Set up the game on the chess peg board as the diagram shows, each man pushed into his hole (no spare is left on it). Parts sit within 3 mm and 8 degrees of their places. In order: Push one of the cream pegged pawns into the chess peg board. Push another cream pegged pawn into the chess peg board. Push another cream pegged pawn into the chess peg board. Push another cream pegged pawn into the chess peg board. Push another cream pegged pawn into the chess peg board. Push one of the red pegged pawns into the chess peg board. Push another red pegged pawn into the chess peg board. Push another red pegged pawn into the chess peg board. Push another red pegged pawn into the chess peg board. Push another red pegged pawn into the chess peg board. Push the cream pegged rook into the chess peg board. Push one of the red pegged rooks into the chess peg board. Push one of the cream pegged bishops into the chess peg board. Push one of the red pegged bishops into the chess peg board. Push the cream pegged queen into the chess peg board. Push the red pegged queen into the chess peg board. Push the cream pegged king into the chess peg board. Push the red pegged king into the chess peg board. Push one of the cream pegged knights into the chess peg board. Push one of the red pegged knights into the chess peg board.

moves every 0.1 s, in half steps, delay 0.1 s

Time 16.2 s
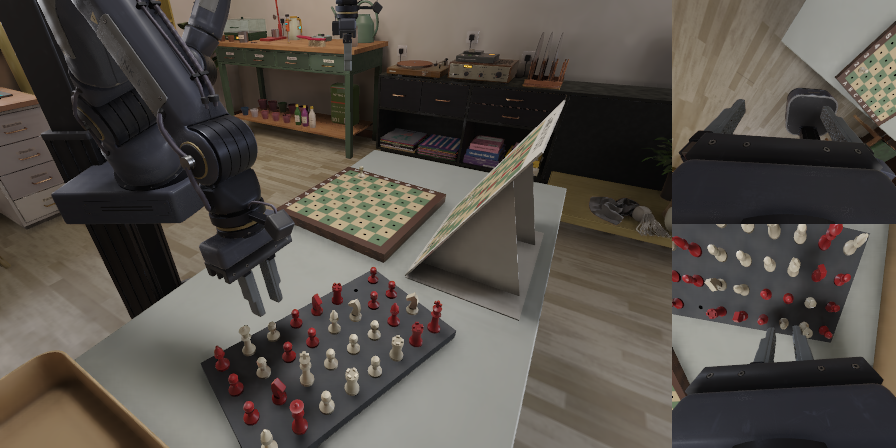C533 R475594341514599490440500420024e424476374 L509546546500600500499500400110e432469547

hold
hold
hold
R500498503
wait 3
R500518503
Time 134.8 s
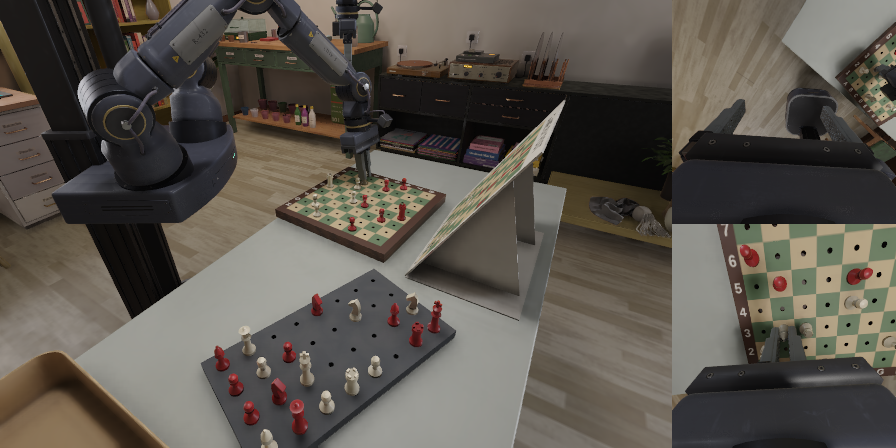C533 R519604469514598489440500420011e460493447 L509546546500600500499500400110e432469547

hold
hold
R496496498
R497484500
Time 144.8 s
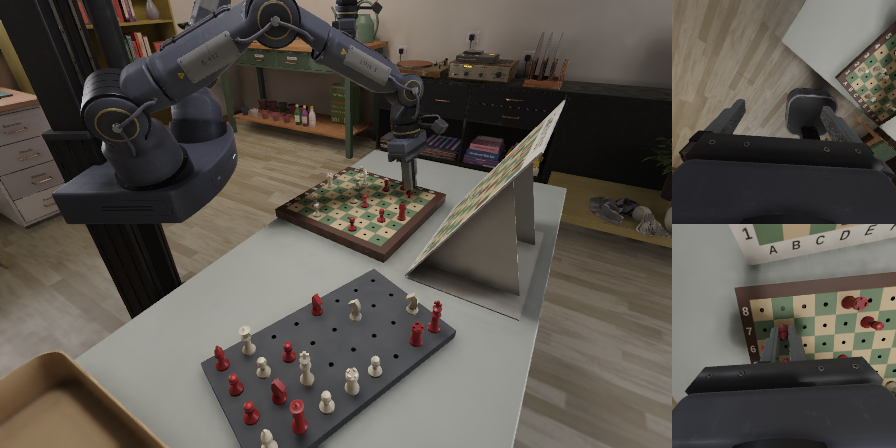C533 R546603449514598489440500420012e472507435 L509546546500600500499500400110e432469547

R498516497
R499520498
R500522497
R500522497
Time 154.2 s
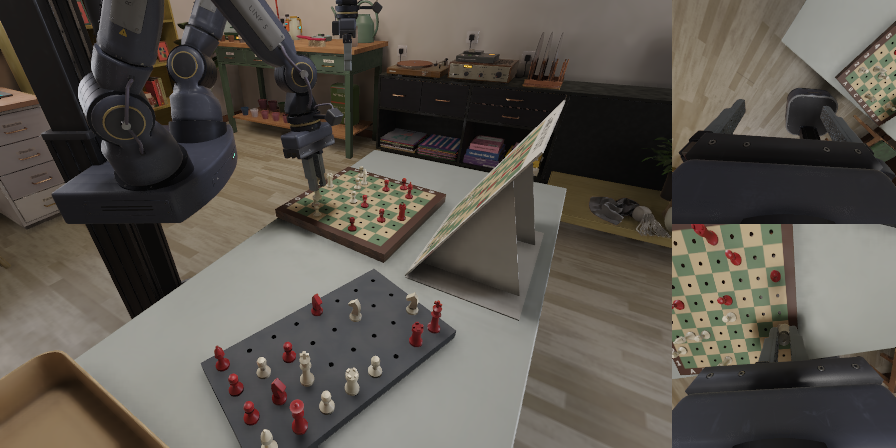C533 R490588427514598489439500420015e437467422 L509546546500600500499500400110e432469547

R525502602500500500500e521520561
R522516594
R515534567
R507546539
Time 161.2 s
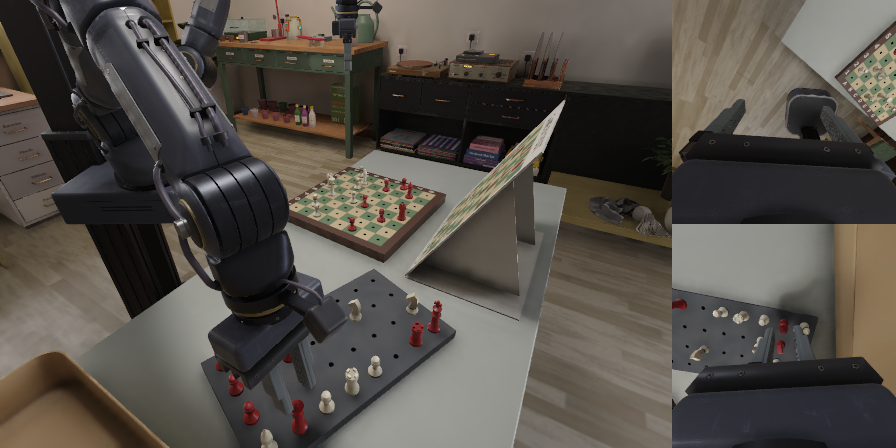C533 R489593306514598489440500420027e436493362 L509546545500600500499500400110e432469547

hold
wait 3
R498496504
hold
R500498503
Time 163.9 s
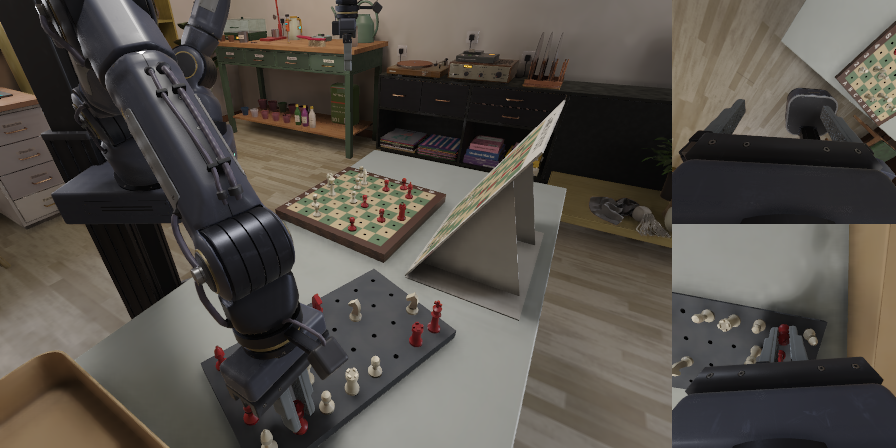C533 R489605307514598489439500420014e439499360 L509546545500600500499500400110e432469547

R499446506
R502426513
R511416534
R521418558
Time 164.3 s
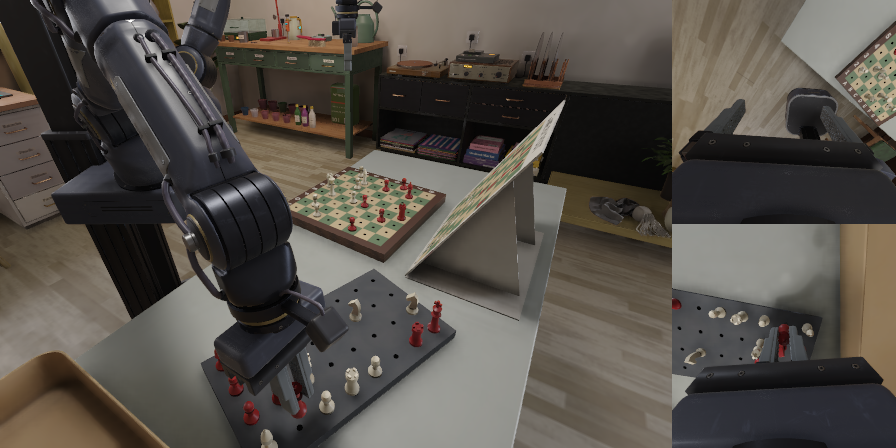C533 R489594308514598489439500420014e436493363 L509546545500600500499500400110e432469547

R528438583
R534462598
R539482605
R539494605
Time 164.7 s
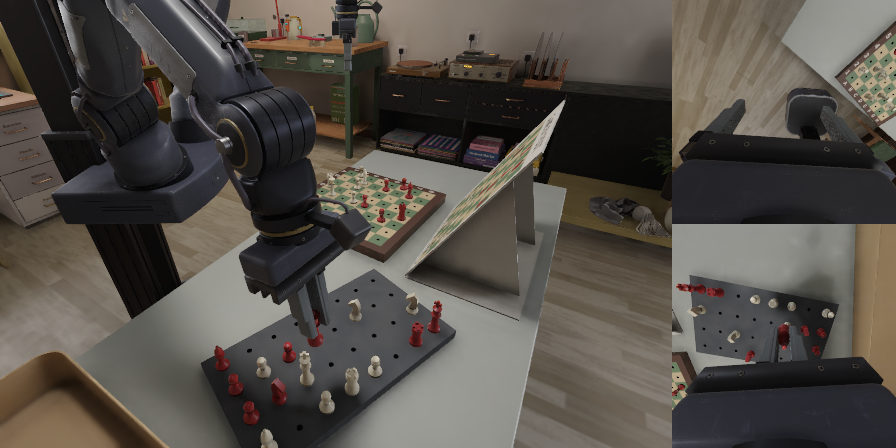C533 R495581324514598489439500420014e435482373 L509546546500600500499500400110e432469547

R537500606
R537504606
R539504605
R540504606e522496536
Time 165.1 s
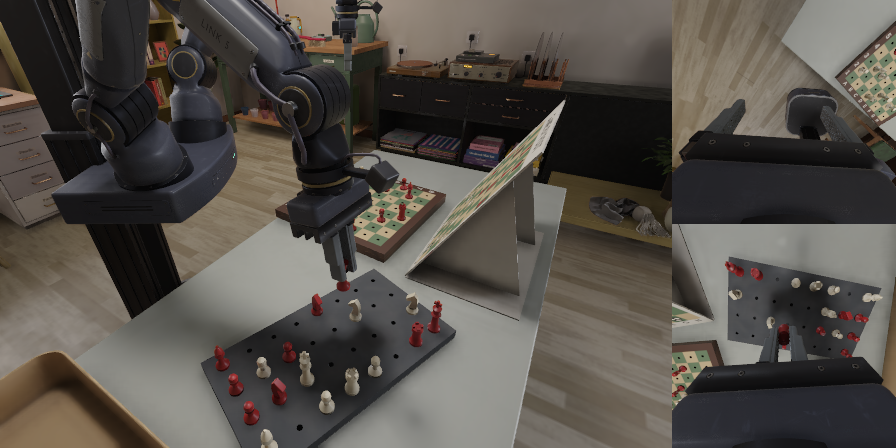C533 R504581347514598489439500420014e438478382 L509546546500600500499500400110e432469547

R537502606
R538502607
R538504607
R539504605
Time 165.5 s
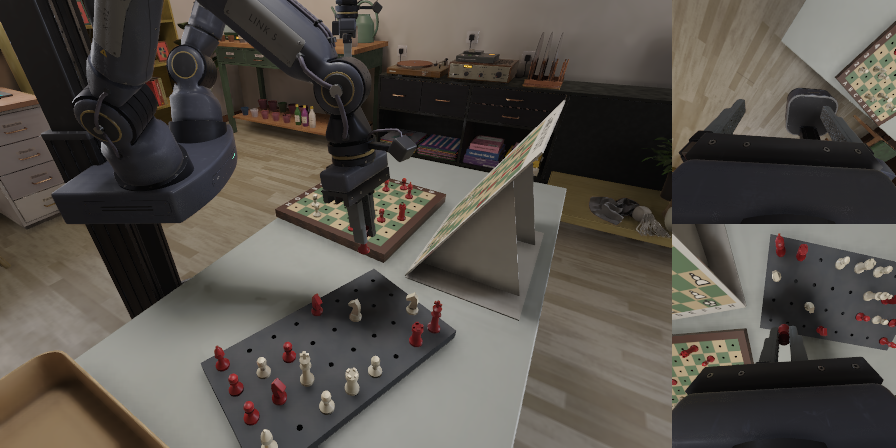C533 R513582370514598489439500420014e444477391 L509546546500600500499500400110e432469547

R540504606
R538502603
R538502603
R540502606
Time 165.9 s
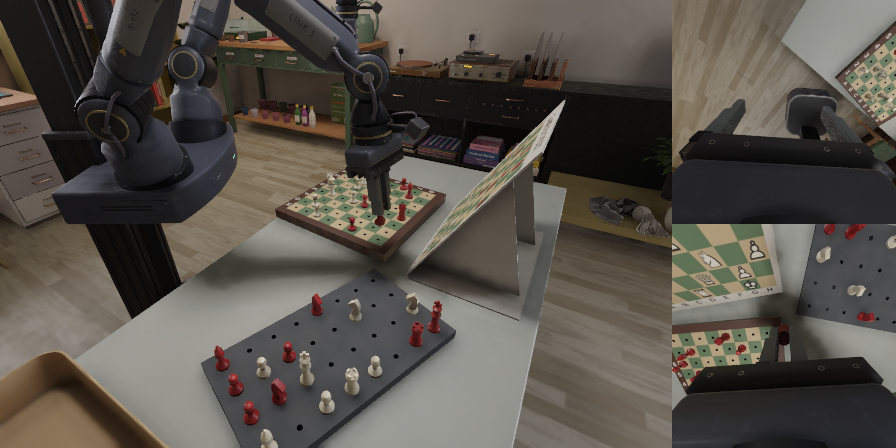C533 R522583392514598489439500420014e450479402 L509546546500600500499500400110e432469547

R540504606
R538504607
R538504603
R540504606
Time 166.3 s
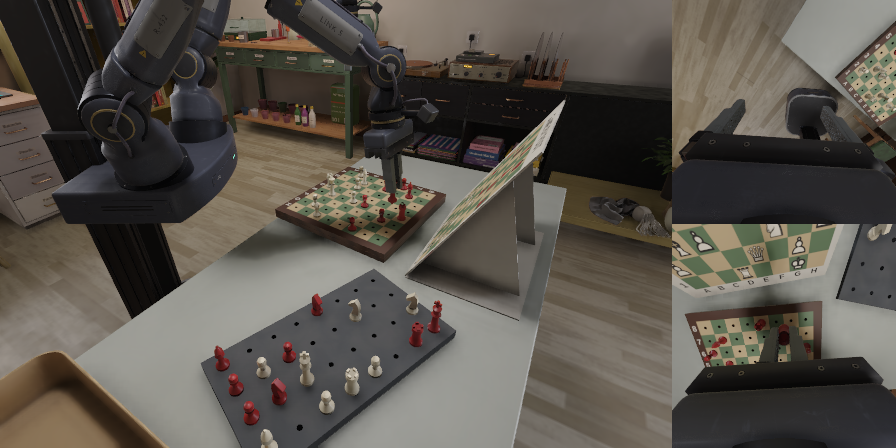C533 R531584415514598489439500421014e457483414 L509546546500600500499500400110e432469547

R539514605
R534528594
R523544567
R512550535
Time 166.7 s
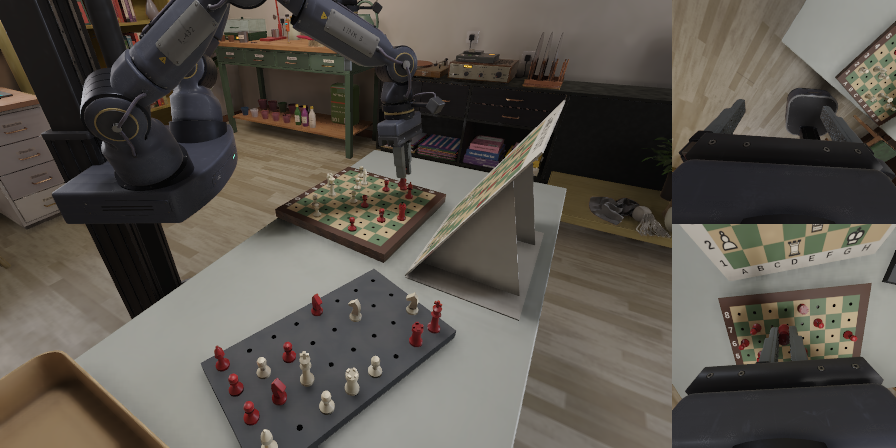C533 R539588437513598489439499420014e464492428 L509546546500600500499500400110e432469547

R505540514
R500524503
R498510497
hold
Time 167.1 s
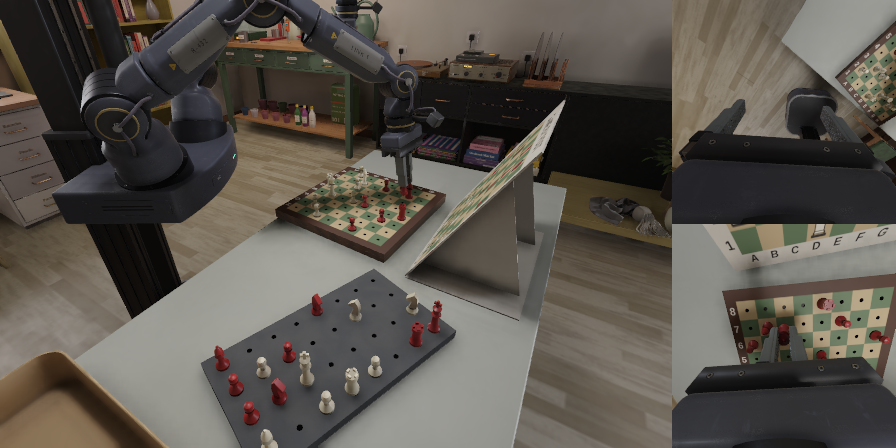C533 R541597442514598489439500420014e468498432 L509546546500600500499500400110e432469547

hold
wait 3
R498498497
hold
hold
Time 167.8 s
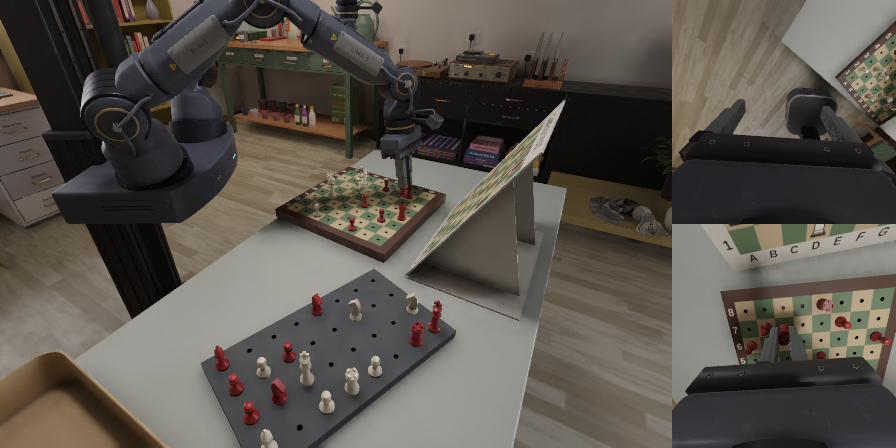C533 R541597442514598489440500420014e468498431 L509546546500600500499500400110e432469547

hold
R497508500
R497518500
R496522498
R498518497
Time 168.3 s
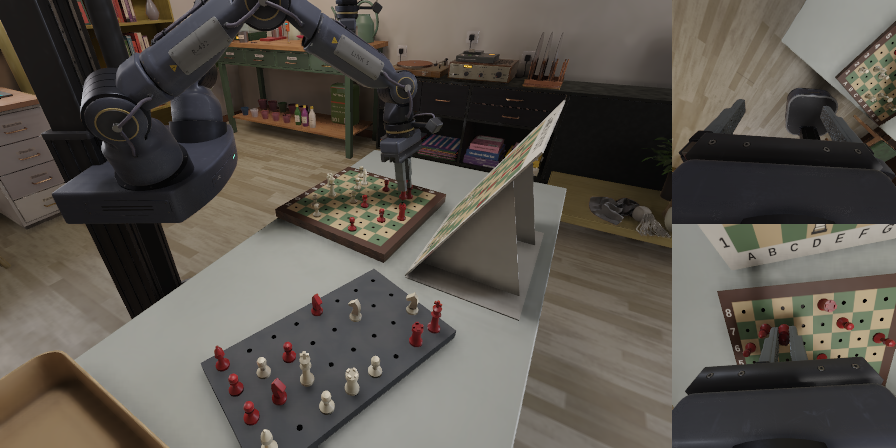C533 R541600442514598489439500420014e468499432 L509546546500600500499500400110e432469547

R499518498
R499516498
R499520498
R500522497
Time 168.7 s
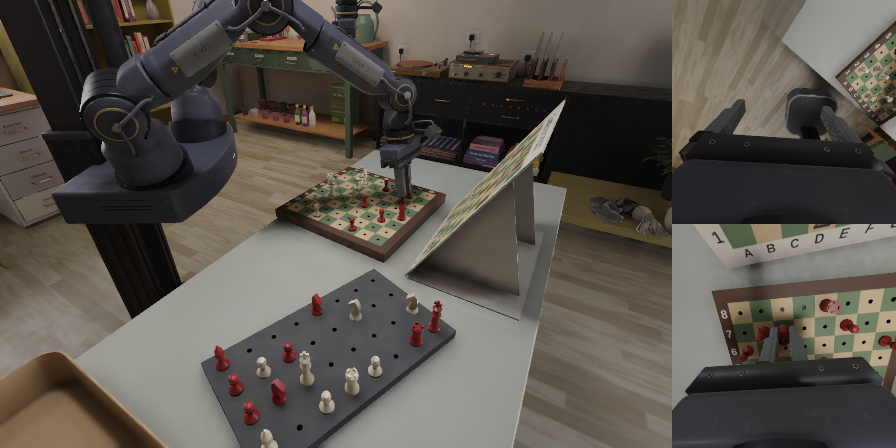C533 R541603442514598489439500420014e470501432 L508546546500600500499500400110e432469547

R500524497
hold
hold
hold
R499514498
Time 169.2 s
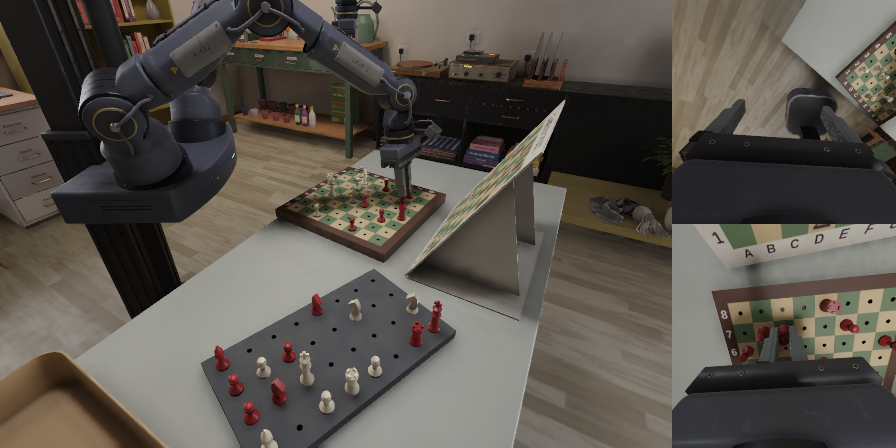C533 R541603442514598489439499420014e470502432 L508546546500600500499500400110e433469547

R499504498502500499513
R499502498
hold
hold
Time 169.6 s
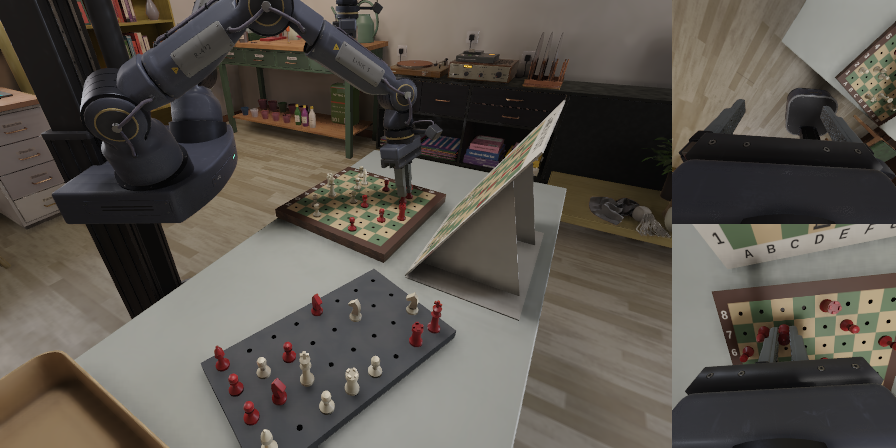C533 R541603442514598489439500421022e470501432 L509546546500600500499500400110e432469547

R497496500
R497484500
R497468500
R497446495
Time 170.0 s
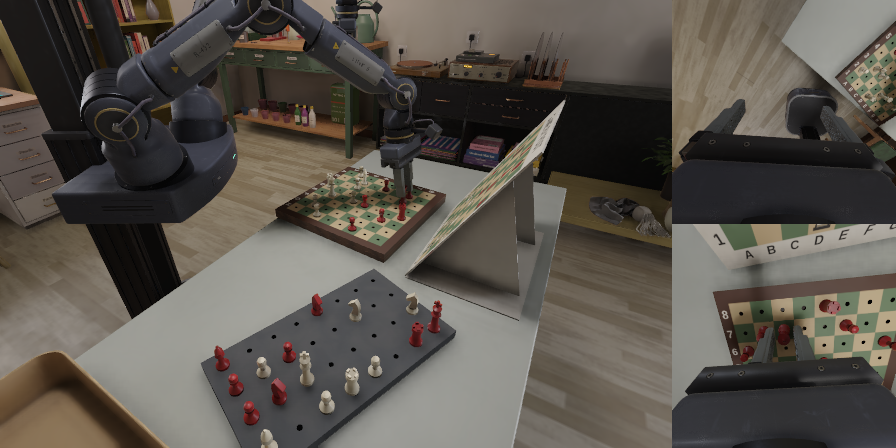C533 R541601442514598489439500420027e469500432 L509546546500600500499500400110e432469547

R491436484
R477450450
R463472416
R456490399
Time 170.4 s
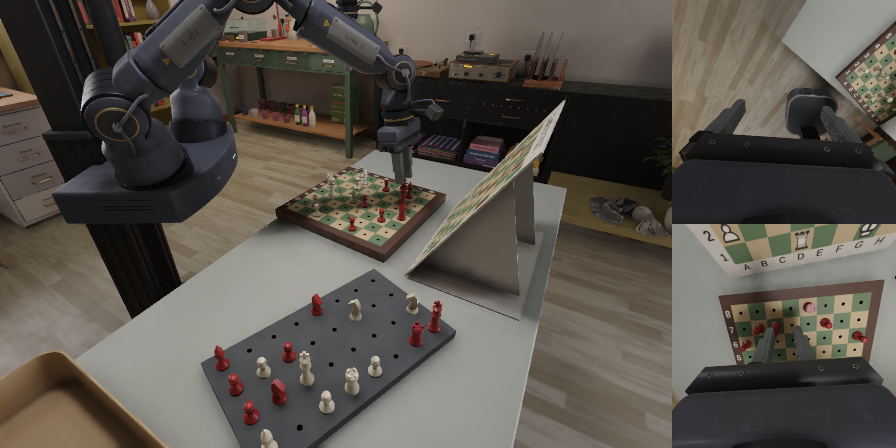C533 R537590432514598489439500420027e463490425 L509546546500600500499500400110e432469547

R455496397
R455498397
R454498396
R455498397
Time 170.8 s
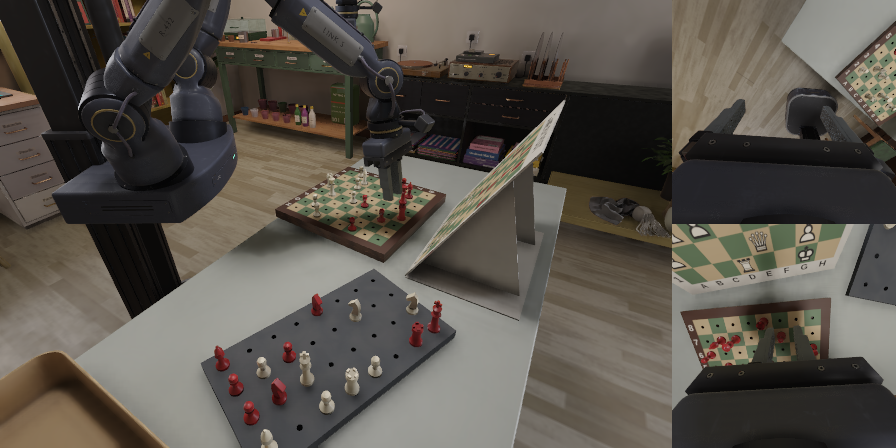C533 R527590410514598490439500420027e457483412 L509546546500600500499500400110e432469547

R456498399
R455498397
R455498397
R455498397
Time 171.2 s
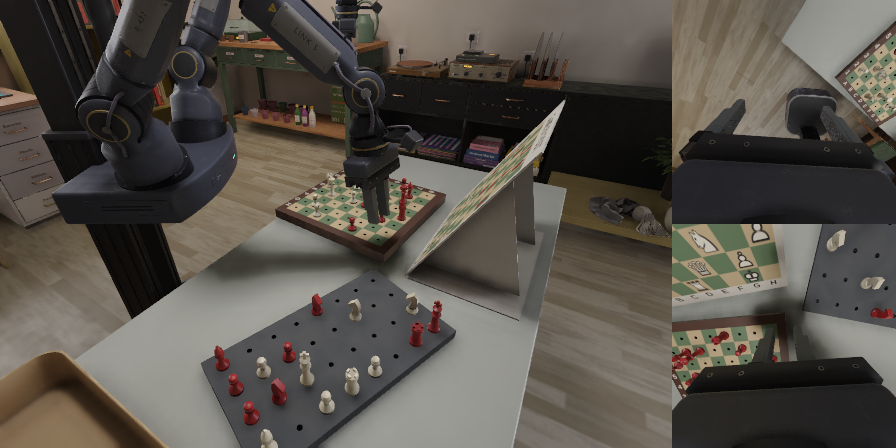C533 R519589390514598490439500420027e452480403 L509546546500600500499500400110e432469547

R455498397
R455496397
R453498398
R455498400
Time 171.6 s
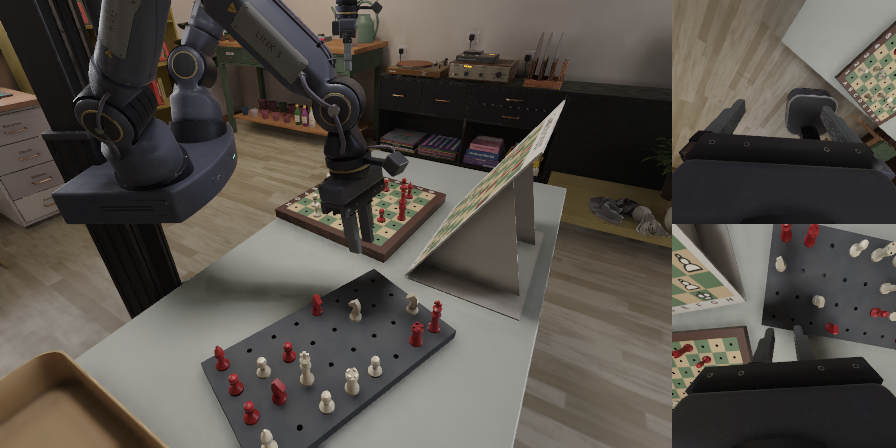C533 R510589368514598490440500420027e446479391 L509546546500600500499500400110e432469547

R455498397
R456496399
R457498400
R456498399
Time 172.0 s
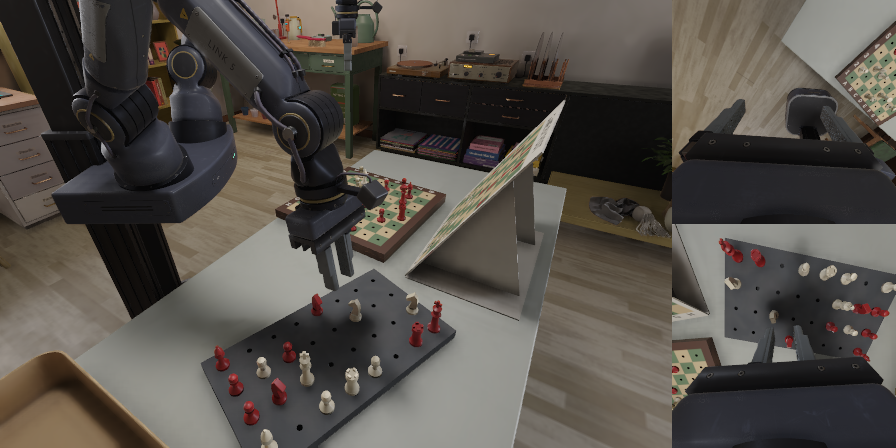C533 R500589346514598490439500420027e439480381 L509546546500600500499500400110e432469547

R456498402
R458502412
R467510432
R481516459
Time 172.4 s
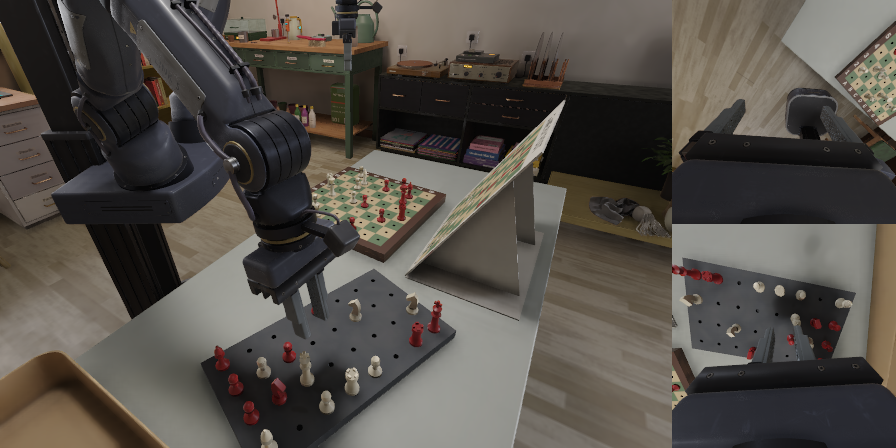C533 R491590325514598490440500420027e434484370 L509546545500600500499500400110e432469547

R492520481
R497512495
R498506501
hold
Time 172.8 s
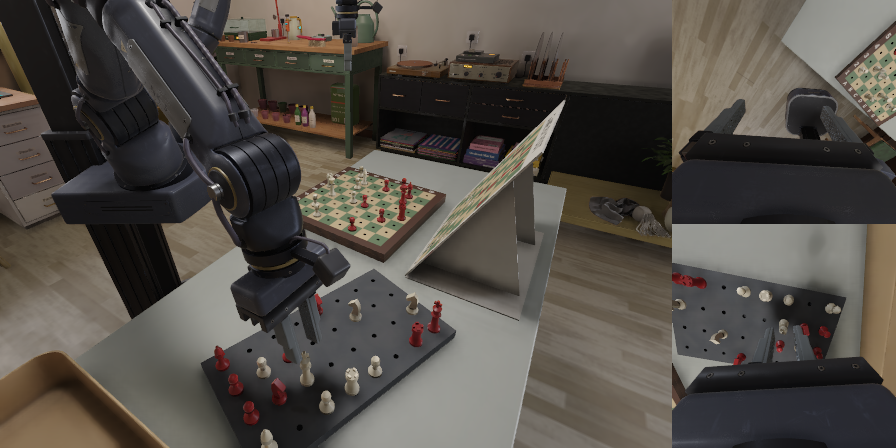C533 R490593322514598490439500420027e435486368 L509546545500600500499500400110e432469547

hold
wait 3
R500498503
hold
hold
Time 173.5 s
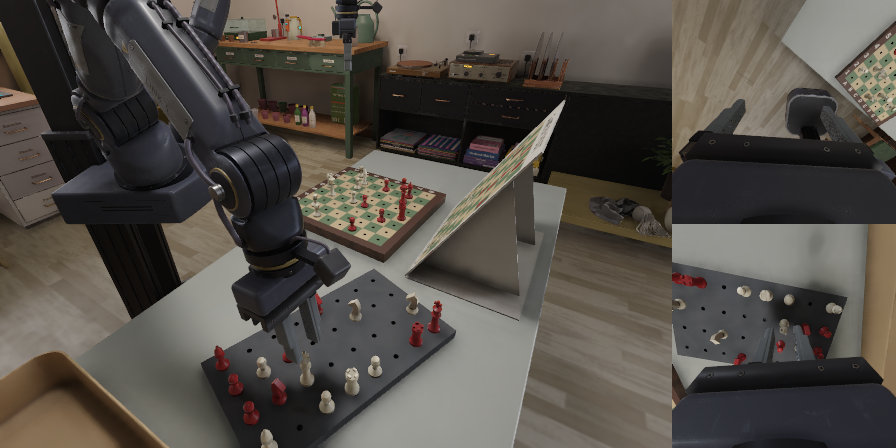C533 R490593322514598490439500420027e435486368 L509546545500600500499500400110e432469547

hold
R497512502
R497530502
R497544502
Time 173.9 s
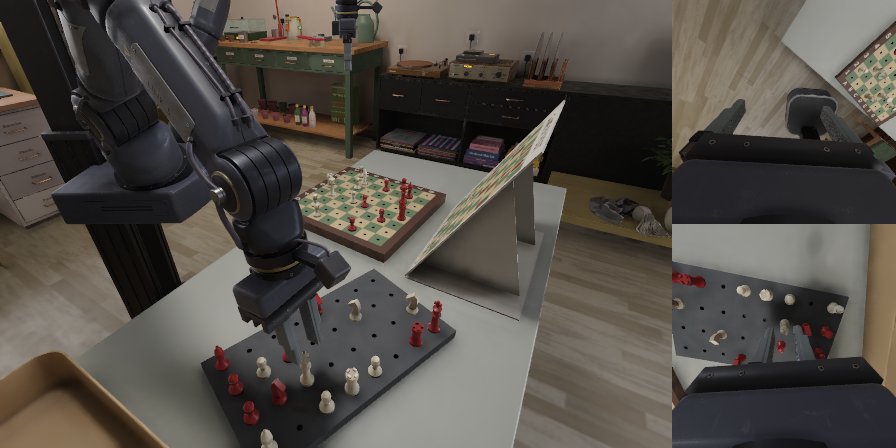C533 R490595323514598490439500420027e435486368 L509546546500600500499500400110e432469547

R497546502
R497534502
R498522501
hold
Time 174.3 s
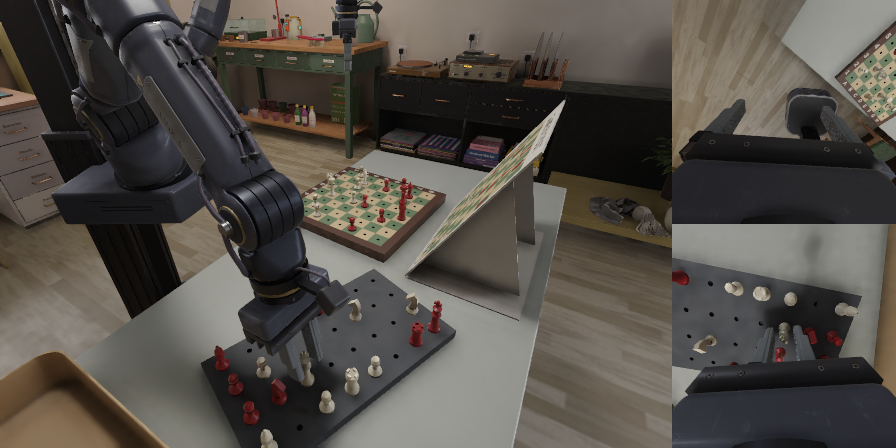C533 R490604323514598490439500420027e438491366 L509546545500600500499500400110e432469547

hold
R498498501500500500473
hold
hold
hold
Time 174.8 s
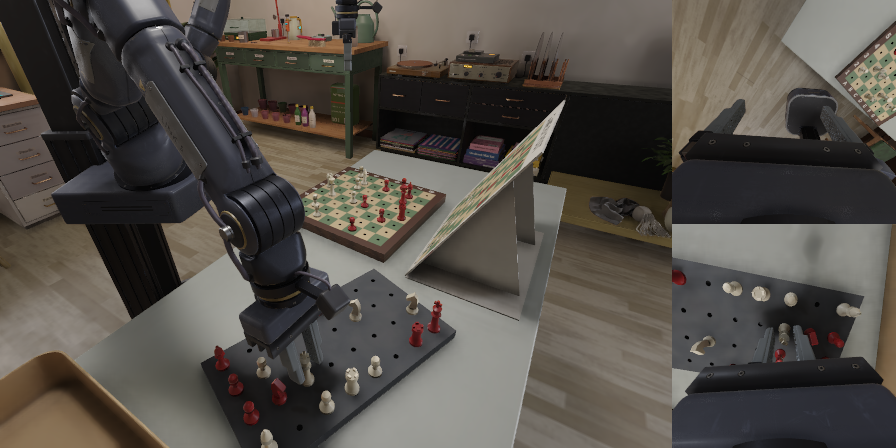C533 R490605323514598490439500420027e439492366 L509546545500600500499500400110e432469547

hold
hold
R498496501
R498484501
R497470502
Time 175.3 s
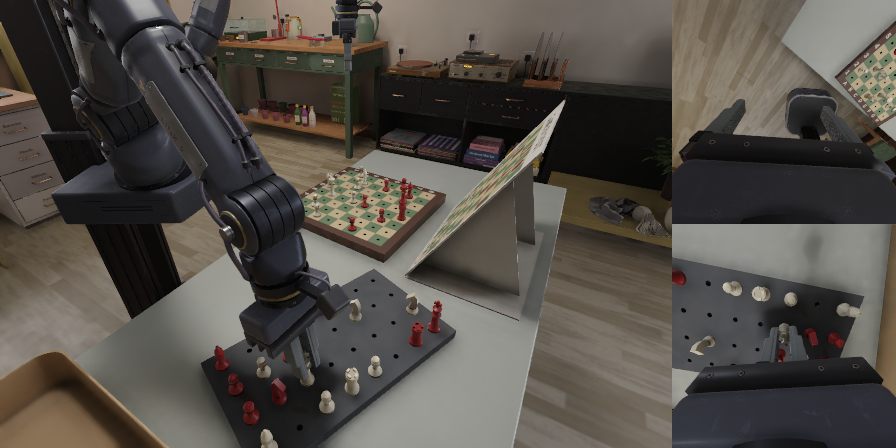C533 R490605323514598490439500420014e439491366 L509546545500600500499500400110e432469547

R497448509
R495432521
R494432551e471450535
R492444579e471448542
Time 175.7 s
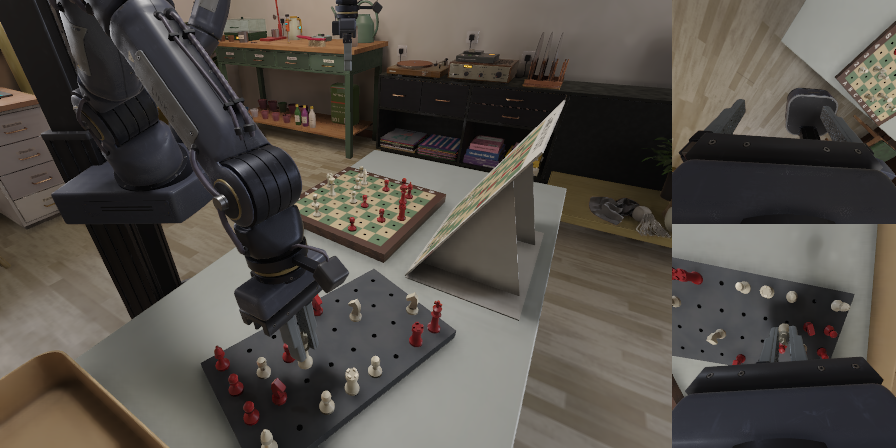C533 R489595325514598490439500420014e435486369 L509546545500600500499500400110e432469547

R491466602e477452548
R490486607e488462545
R491498609e493470542
R490500607
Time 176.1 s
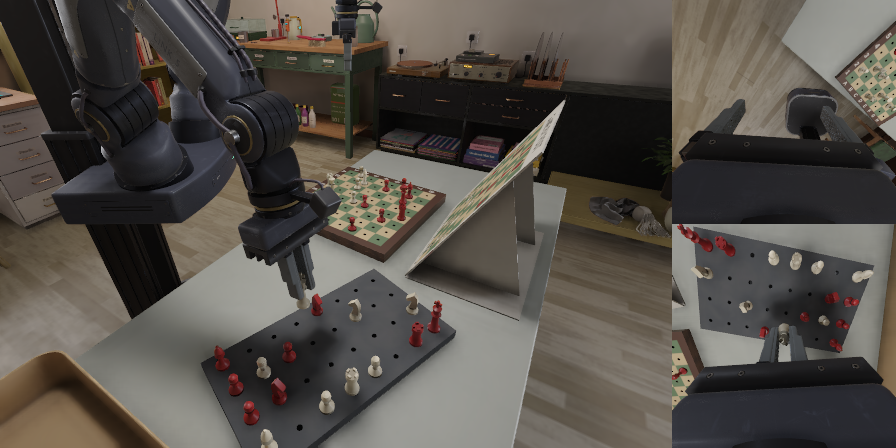C533 R488587345514598489439500420014e430475379 L509546546500600500499500400110e432469547

R489502610
R489502610
R487502611
R489500610
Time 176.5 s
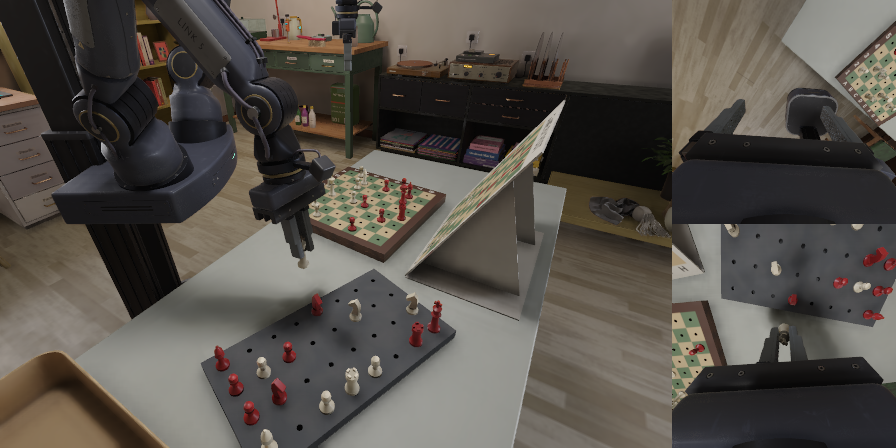C533 R486588368514598489439500420014e429470388 L509546546500600500499500400110e432469547

R491500609
R489502610
R488502608
R488502608
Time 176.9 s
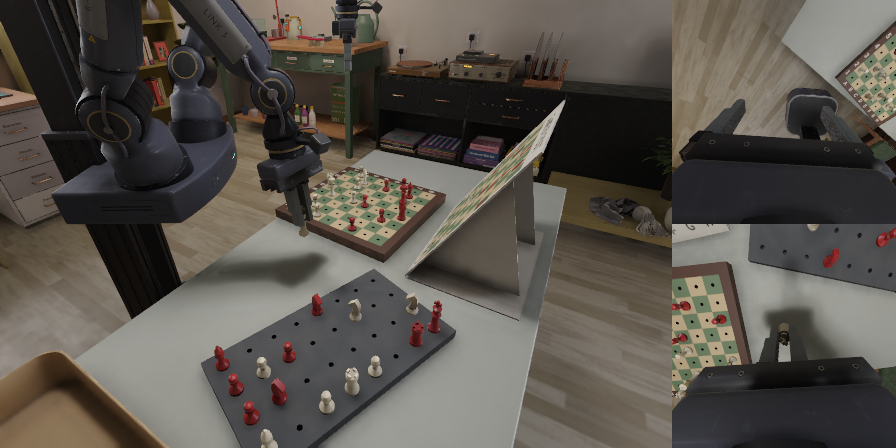C533 R484588392514598489439500420014e430467399 L509546546500600500499500400110e432469547

R490500607500500500500
R491502609
R489502610
R487502611
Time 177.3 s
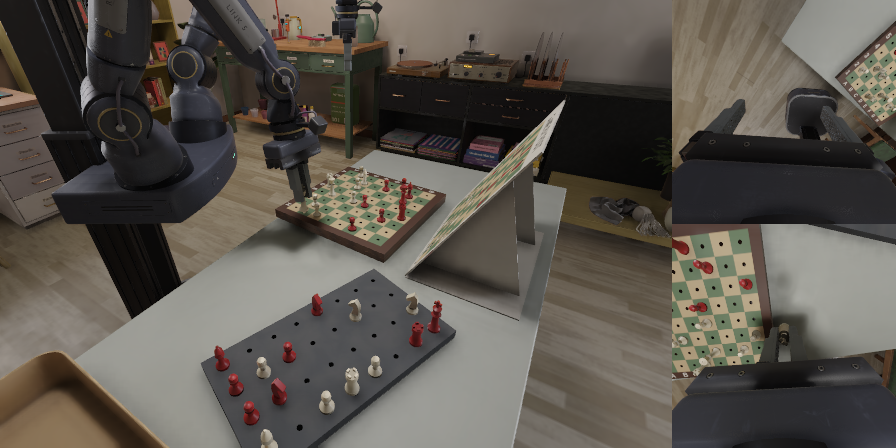C533 R482589415514598489439500420014e433465412 L509546546500600500499500400110e432469547

R488504608
R489508603
R492522579
R496536549
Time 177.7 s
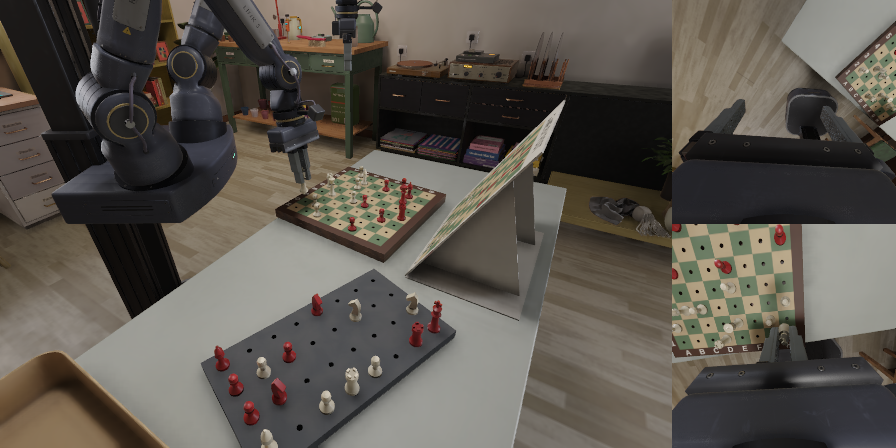C533 R480590441514598489439500420014e435467431 L509546546500600500499500400110e432469547

R497534524
R497522507
R499510498
hold
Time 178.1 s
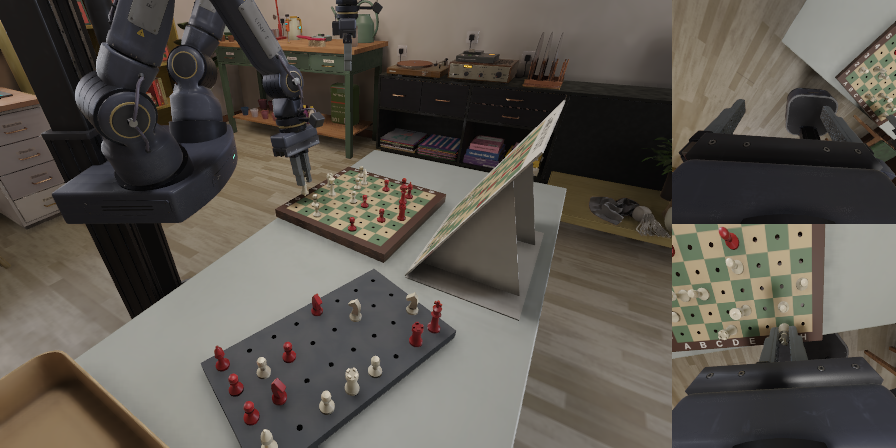C533 R480597446514598489439500420014e438470436 L509546546500600500499500400110e432469547

R499498498
hold
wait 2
R498500497
hold
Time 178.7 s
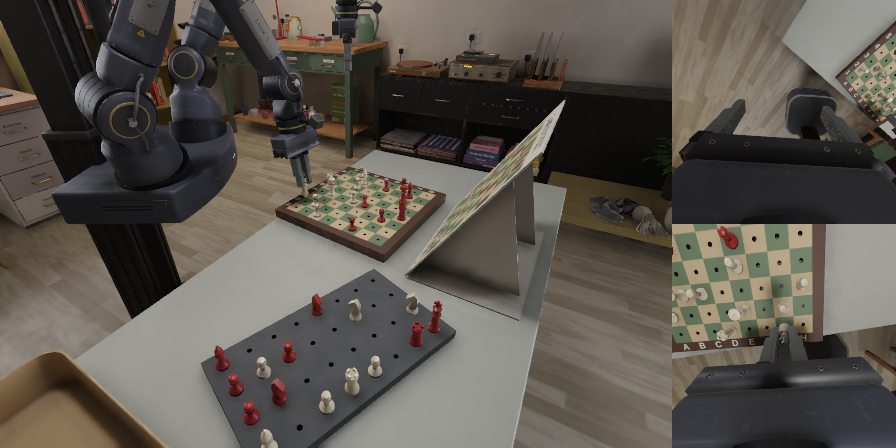C533 R480597446514598489439500420014e439470436 L509546546500600500499500400110e432469547

R498500497
hold
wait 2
R497508500
R497516500
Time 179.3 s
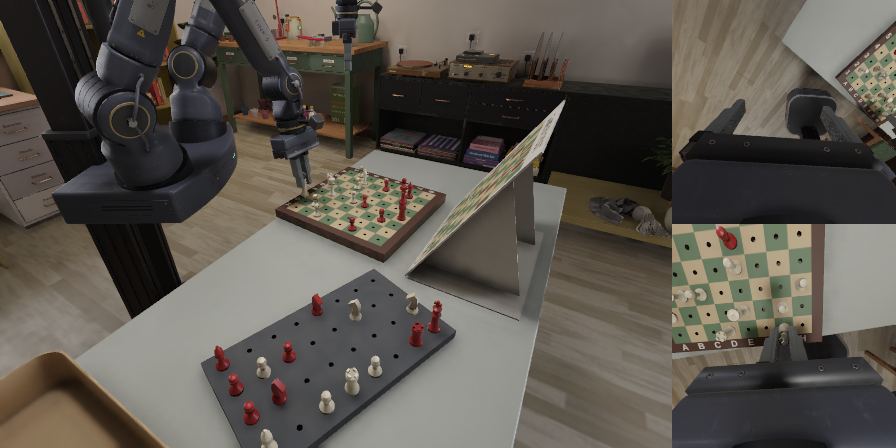C533 R479598445514598489439500420014e439470436 L509546546500600500499500400110e432469547

R497518500
R499516498
R499518498
R499518498
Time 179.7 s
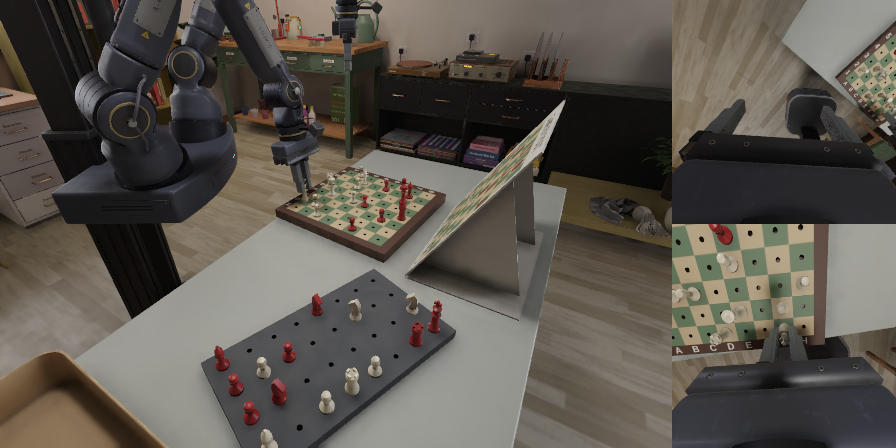C533 R480602446514598489439500420014e442473439 L509546546500600500499500400110e432469547

R499520498
R500522497
R500524497
hold
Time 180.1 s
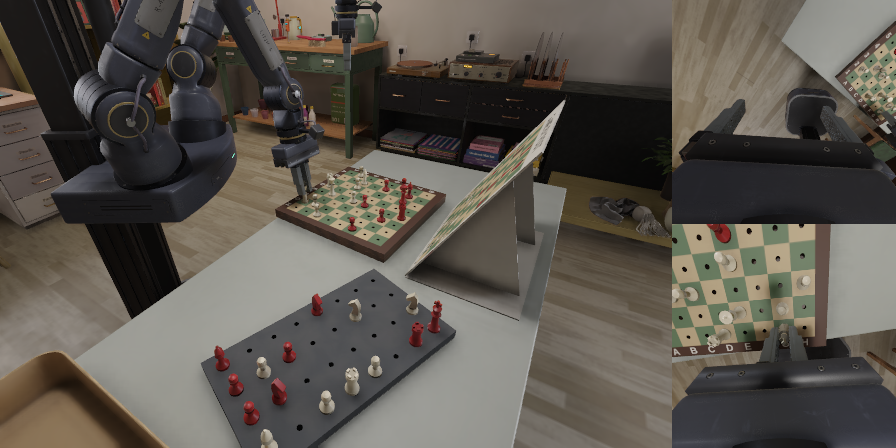C533 R480602446514598489439500420014e442473440 L508546546500600500499500400110e432469547

hold
hold
R499514498e510510500
R499504498500500500513e505504494
R498502497e504502499
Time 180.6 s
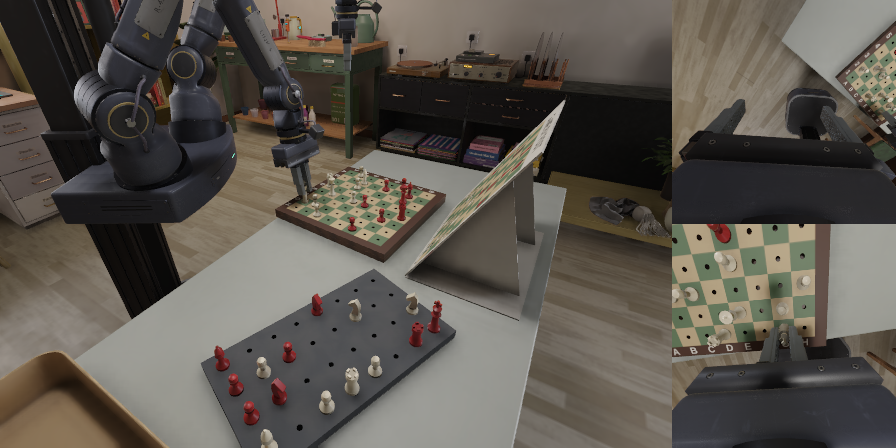C533 R480602446514598489439500420014e442473439 L508546546500600500499500400110e433469547

hold
hold
R497498500
R497486500
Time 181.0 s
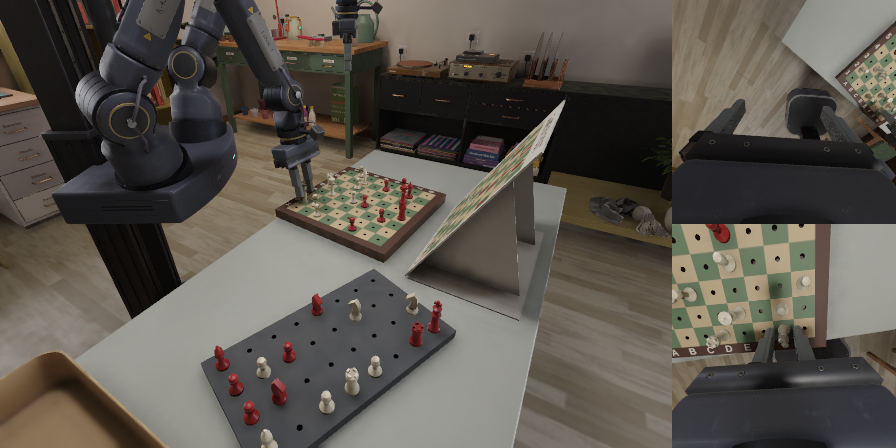C533 R480603445514598489439500420027e443473439 L509546546500600500499500400110e432469547

R499470498
R500446497
R505432489
R523444460
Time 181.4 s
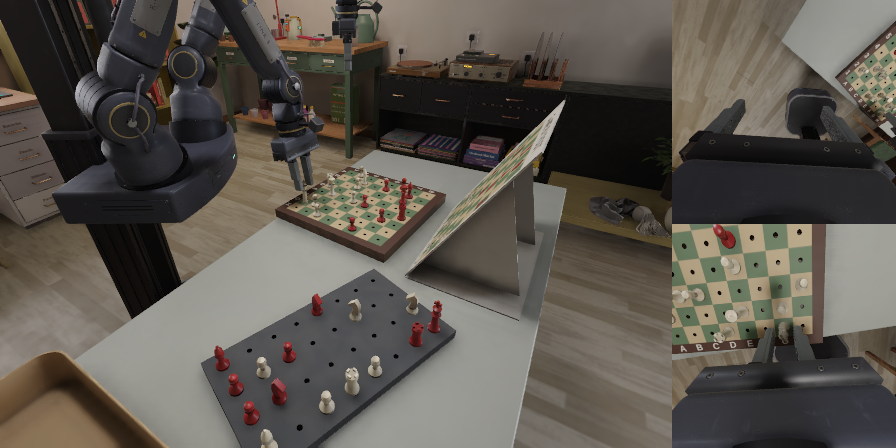C533 R480595445514598489439500420027e436467431 L509546546500600500499500400110e432469547

R542464427
R552484407
R555496403
R553500405
